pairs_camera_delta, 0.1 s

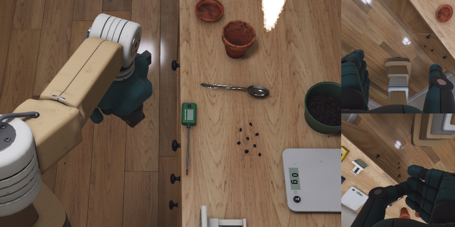R -99 5 1180, -2 49 87, -71 -62 33, 0, tips 0 21 163, 43 31 166, 14 31 166, -14 31 166, -43 31 166. L -190 -500 1456, -2 49 87, 71 62 -33, 156, tips 0 97 180, 43 -93 183, 14 -93 183, -14 -93 183, -43 -93 183. Camera 1335, 2 -49 -87

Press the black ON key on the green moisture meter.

R: position x=+0 y=+0 z=+0 thumb thumb_x=+0 thumb_y=-18 thumb_z=+12 index index_x=+0 index_y=-21 index_z=-20 middle middle_x=+0 middle_y=-13 middle_z=-14 ring ring_x=+0 ring_y=-13 ring_z=-14 little little_x=+0 little_y=-21 little_z=-20 | L: position x=+0 y=+0 z=+0
